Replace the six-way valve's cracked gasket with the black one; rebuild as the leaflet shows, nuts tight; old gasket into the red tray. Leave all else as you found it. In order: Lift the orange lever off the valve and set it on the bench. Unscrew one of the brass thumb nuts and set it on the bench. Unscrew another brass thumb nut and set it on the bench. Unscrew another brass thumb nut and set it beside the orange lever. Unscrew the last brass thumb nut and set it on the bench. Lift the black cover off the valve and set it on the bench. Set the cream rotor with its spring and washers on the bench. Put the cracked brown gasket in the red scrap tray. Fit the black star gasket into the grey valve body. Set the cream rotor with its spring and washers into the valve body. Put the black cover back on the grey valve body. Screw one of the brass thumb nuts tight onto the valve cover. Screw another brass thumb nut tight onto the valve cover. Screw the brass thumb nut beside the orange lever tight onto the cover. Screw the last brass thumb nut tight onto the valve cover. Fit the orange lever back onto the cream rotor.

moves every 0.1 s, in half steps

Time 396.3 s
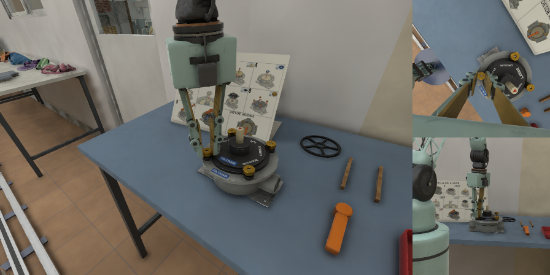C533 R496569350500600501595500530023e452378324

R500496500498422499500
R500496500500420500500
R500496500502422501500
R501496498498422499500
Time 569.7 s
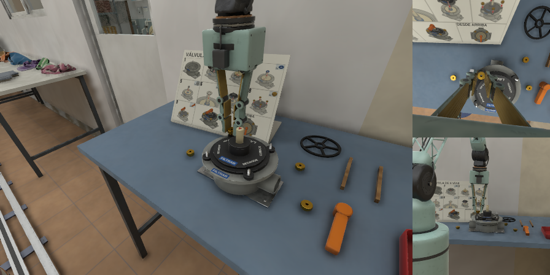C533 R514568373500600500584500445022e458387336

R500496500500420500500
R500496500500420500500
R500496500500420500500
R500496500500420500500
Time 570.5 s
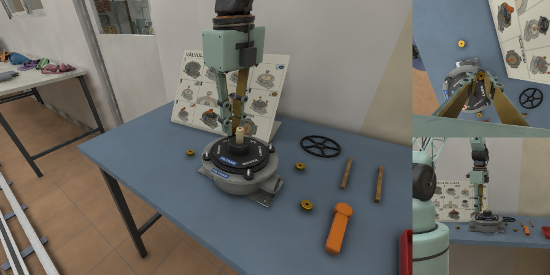C533 R515568373500600500580500560022e457387336

R498496499500420500500
R498500499500420500500
R500500500500420500500
R500498500500420500500
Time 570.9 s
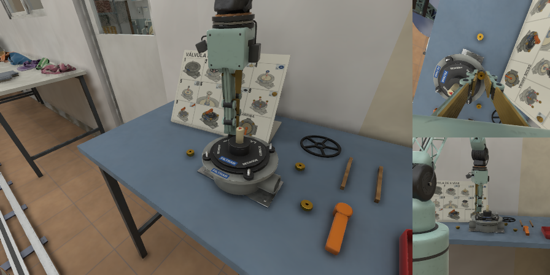C533 R514567373500600500530500595022e457387336

R500500500500422500500
R500500500500422500500
R500500500500428500500
R500500500500446500500
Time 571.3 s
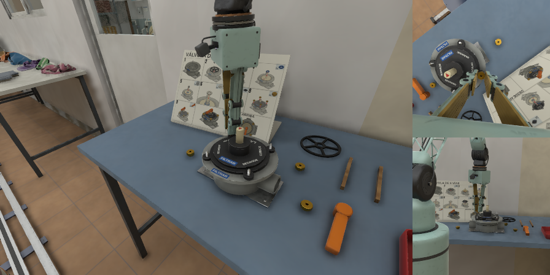C533 R514568373500600500475500597022e457387336

R500500500500466500500
R500500500500484500500
hold
hold
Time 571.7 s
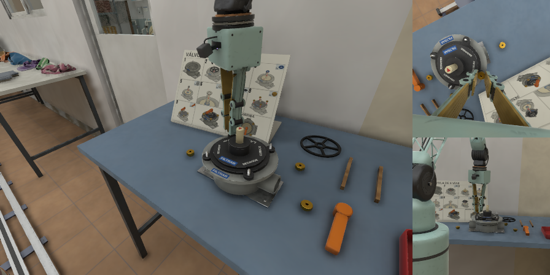C533 R514568373500600500465500594022e457387336

R500490500500512500500
R500480500500524500500
R497468501500544500500
R495464504500562500500
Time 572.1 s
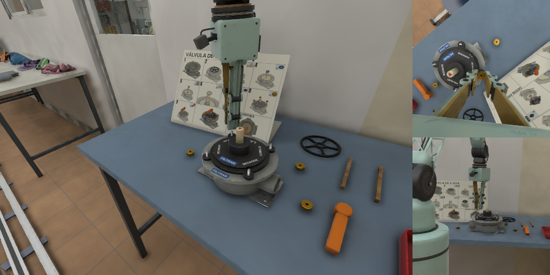C533 R514563373500600500490500599022e455384334

R487472511500570500500
R478488520500570500500
R467508530499570502500
R457522536499570502500
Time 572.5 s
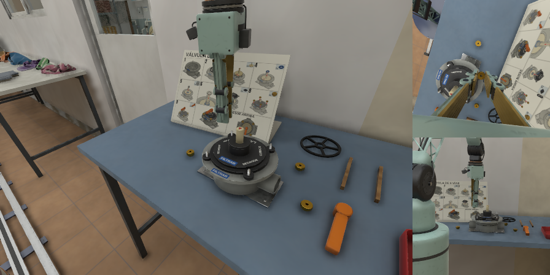C533 R508561378500600499543500590022e450382336

R454534541502570501500
R451540542502570501500
R449542541502570501500
R450544544502570501500
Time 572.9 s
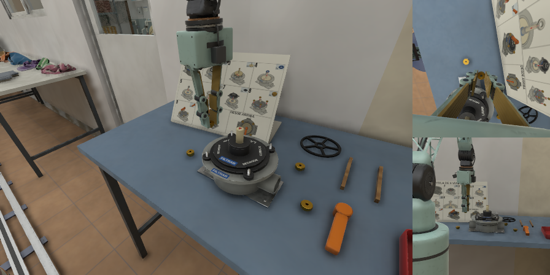C533 R498570387500600499583500556022e449386345

R453546543502570501500
R454550541502570501500
R457550536502570501500
R465548529502568501500
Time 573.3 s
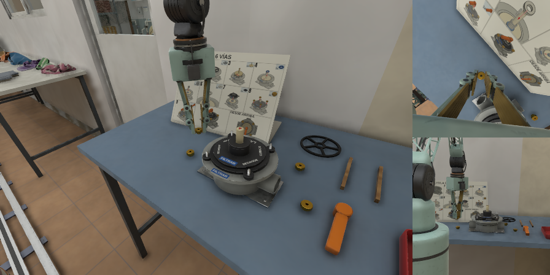C533 R488581396500600499600500506022e448392356

R475544523504564502500
R486534513504548502500
R495520504502528501500
R498508499500512500500
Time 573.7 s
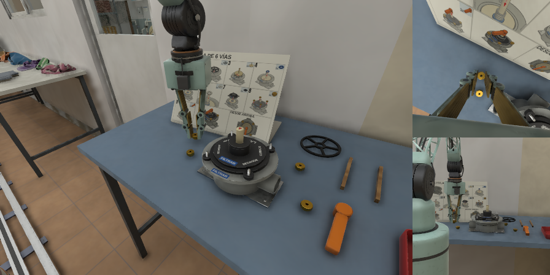C533 R485588398500600500597500475022e449397361

R500504500500504500500
hold
hold
R500506500
R500514500501500498500
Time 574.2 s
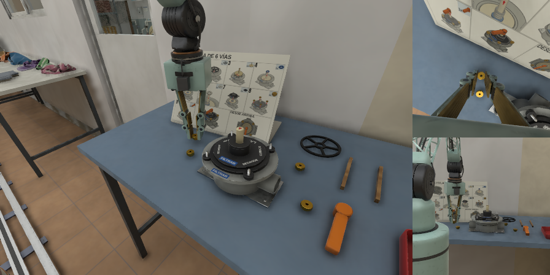C533 R485588398500600500597500474022e450397362

R500518500
R500516500500500500517
R500510500
hold
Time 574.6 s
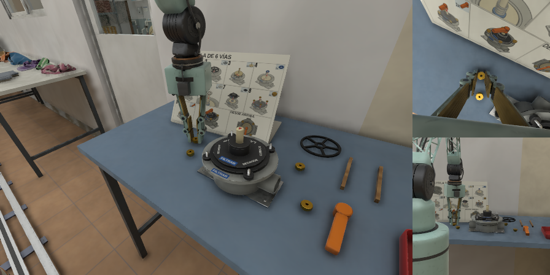C533 R485592398500600500597500474022e451400363

hold
hold
hold
hold
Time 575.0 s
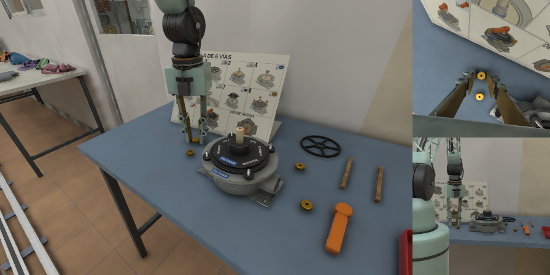C533 R485592398500600500597500474039e451400363

hold
hold
hold
R500488500
R500470500500500500534
